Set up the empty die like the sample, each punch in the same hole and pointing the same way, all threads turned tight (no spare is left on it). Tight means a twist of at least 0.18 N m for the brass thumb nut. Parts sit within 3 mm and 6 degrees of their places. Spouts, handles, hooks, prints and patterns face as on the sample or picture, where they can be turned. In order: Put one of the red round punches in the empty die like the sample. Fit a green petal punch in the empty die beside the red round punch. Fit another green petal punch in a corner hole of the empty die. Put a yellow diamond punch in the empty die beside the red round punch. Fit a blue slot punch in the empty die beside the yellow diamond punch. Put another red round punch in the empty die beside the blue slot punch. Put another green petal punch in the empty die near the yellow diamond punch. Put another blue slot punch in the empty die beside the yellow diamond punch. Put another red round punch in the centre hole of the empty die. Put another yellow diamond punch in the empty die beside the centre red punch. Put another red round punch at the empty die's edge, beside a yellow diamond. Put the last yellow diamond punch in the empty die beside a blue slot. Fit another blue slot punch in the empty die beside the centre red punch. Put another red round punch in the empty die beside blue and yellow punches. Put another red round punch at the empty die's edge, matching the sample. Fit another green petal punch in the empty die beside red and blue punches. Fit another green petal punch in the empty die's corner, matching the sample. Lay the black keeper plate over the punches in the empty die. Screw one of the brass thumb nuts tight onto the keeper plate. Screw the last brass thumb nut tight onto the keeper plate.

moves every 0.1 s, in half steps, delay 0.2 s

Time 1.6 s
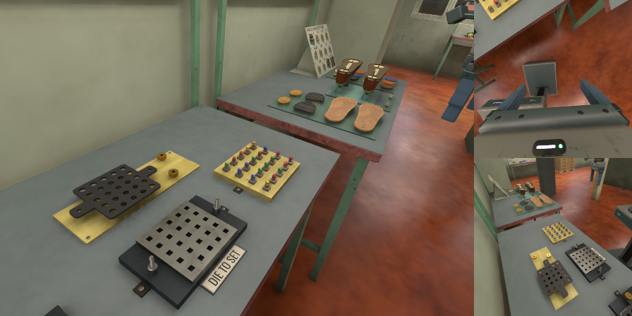C533 R611543365500600499583500556110e612449285

hold
B504500505
B515500519
B530501538
R494502503 B544502555
R494502503 B552503564
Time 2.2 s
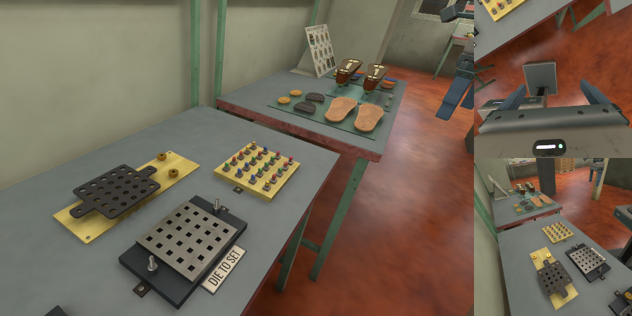C533 R606543367500600500581500559110e611449287

B554503566
B550503562
B542502551
B529501536
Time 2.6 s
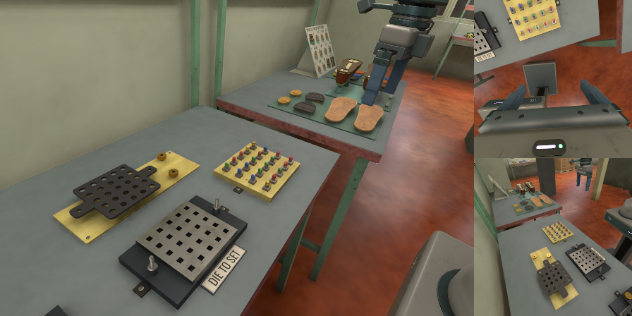C533 R573543380500600499569500572110e594449300

B514501516
hold
R506498497
hold
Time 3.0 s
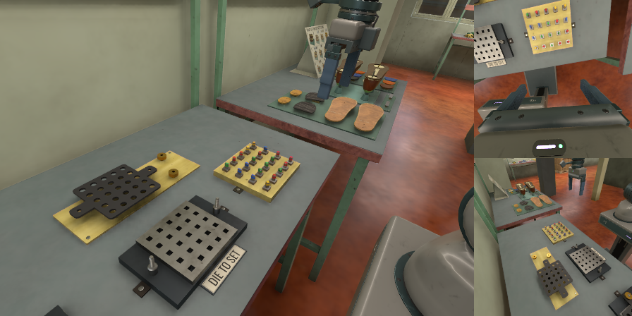C533 R556543383501600499562500579110e582449308

R499500501
hold
hold
R492500503500500500460 B500500500
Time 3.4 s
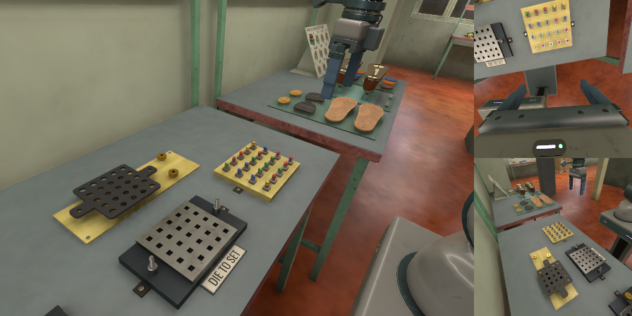C533 R557543383500600499562500578110e582449307

R481502509500498500460
R462504517500498500460
R447508525500496500460
R429516532500496500470
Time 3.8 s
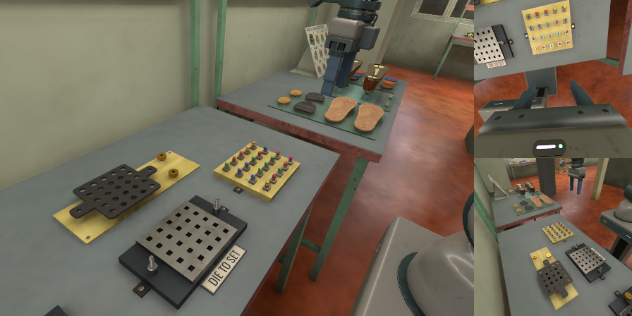C533 R554543384500600499562500579056e582450308

R417526537500496500500
R411544540500496500500
R412560542
R418576539500496503500
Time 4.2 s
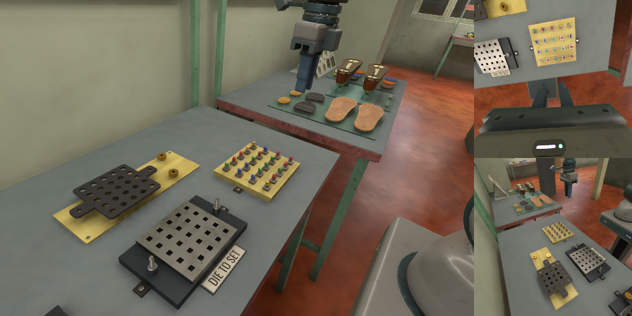C533 R539547392501600499560500580022e575452318

R428584534501496501500
R444586525501496501500
R457582517501496501500
R471570514501496501500
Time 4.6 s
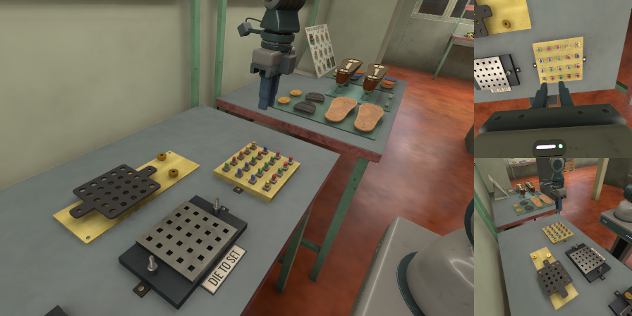C533 R523563399501600499557500582022e562459333

R479556511500496500500
R486538506
R492524503
R497512503
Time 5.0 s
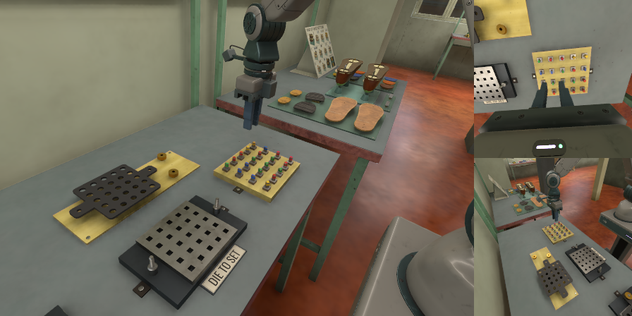C533 R517577402501600499555500583022e555465342

R500504500
hold
hold
hold
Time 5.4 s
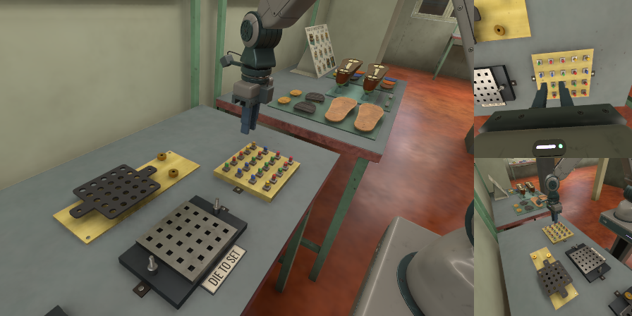C533 R516580402501600499555500583022e553467344

R494508503
R489518506
R479536511500498500500
R474552514
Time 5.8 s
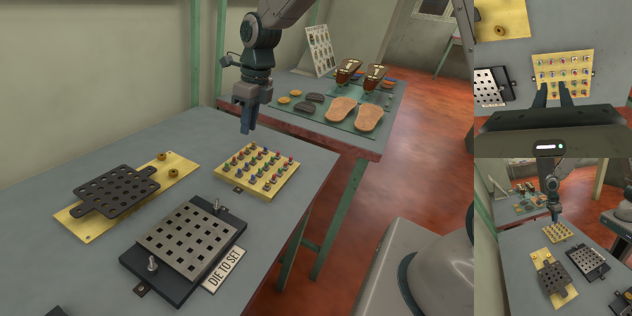C533 R515580402501600499555500583022e553467345

R474570514
R478578509
R487574505
R494562503
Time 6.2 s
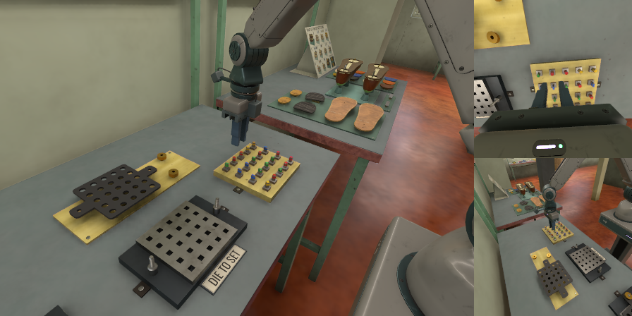C533 R510592405501600499554500584022e547474350

R499544501
R500528500
hold
hold
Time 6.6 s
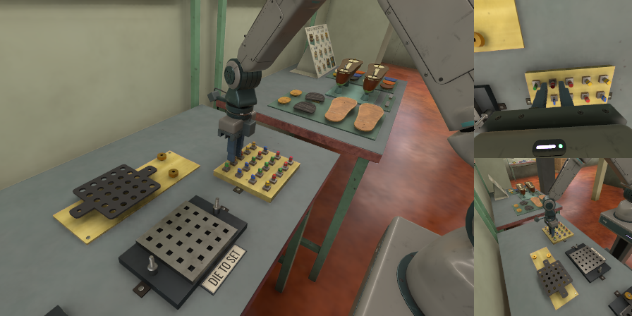C533 R509604406501600499554500584022e543481356

R500500500
hold
hold
R500502500
R500504500500500500478
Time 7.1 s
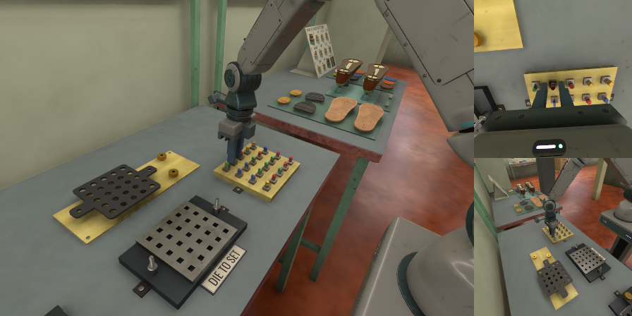C533 R509605406501600499554500584022e542482357

hold
hold
hold
hold
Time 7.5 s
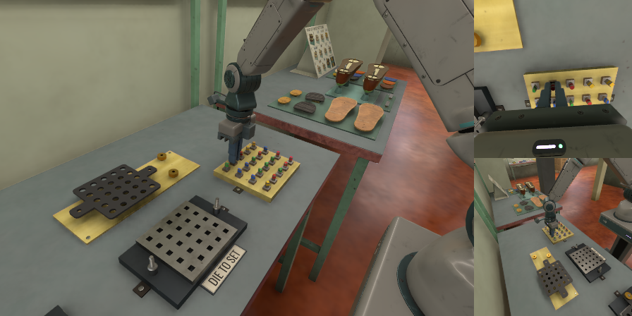C533 R509606406501600500554500584008e542482357

R500490500
R500478500
R500458500
R500440500
R500420497
R497408492
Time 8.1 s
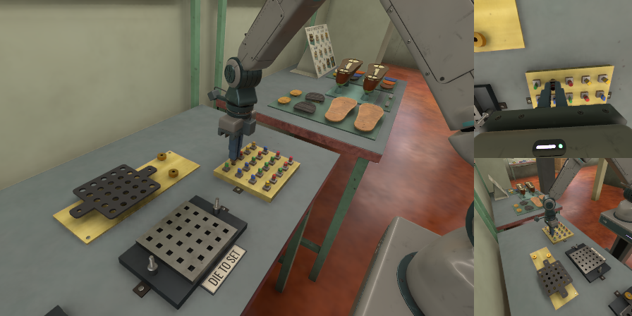C533 R509601406501600500554500584008e543480355

R490408469
R481420444500500500500
R474450419
R469478404
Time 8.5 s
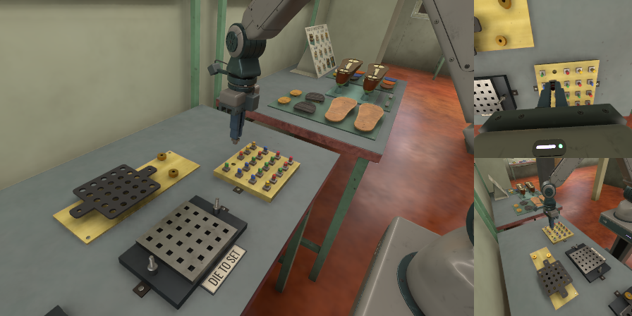C533 R508583403500600500554500584008e548471347

R468496397
R465500394
R465500394
R466500395
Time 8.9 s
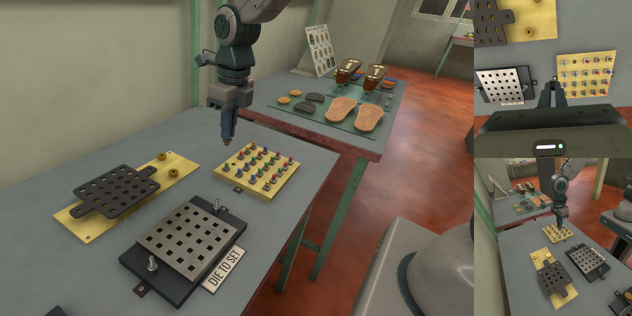C533 R502577384501600500554500584008e549464334

R468500397
R466500395
R466500395
R466498395
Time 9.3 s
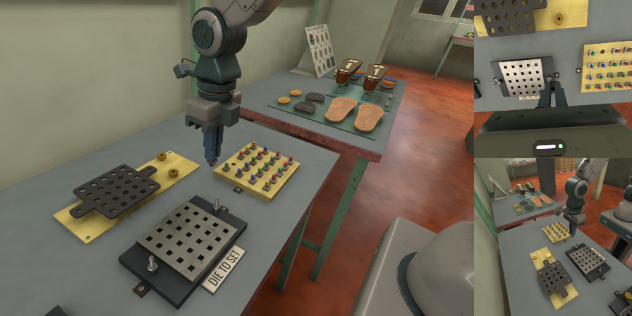C533 R495577362501600500554500584008e549460324

R469498401
R471500411
R476500426
R482500440
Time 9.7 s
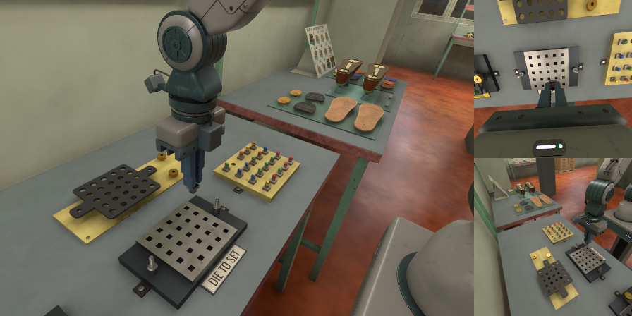C533 R488577341501600500554499584008e547459316

R487500458
R492500473
R495500487
hold
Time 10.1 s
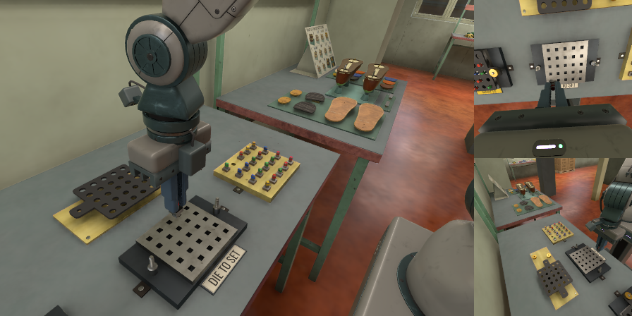C533 R484577328501600500554499584008e546458311

hold
hold
R496506504
R489514509
R479530514
